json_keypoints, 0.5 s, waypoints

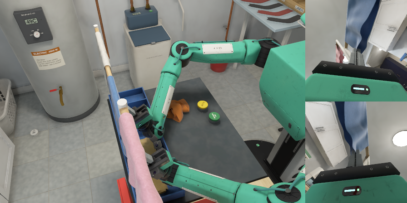R 792 -83 302, 52 1 85, -85 1 52, 2. L 788 124 303, 52 1 85, 85 -2 -52, 2. Base. Camera 831 517 923, -17 -68 -71, -95 29 -5
{"right": {"points": [728.7, -83.3, 200.0, 800.9, -82.7, 296.4, 782.3, -82.5, 307.9]}, "left": {"points": [724.8, 122.7, 200.4, 797.1, 123.3, 296.8, 778.5, 123.7, 308.3]}, "base": [0.0, 0.0, 0.000]}

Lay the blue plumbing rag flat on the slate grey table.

{"right": {"points": [547.1, -83.6, 267.2, 661.0, -83.4, 306.1, 653.0, -83.1, 324.5]}, "left": {"points": [542.6, 125.0, 267.0, 656.1, 124.5, 307.0, 647.9, 124.9, 325.2]}, "base": [-0.1, 0.0, 0.000]}
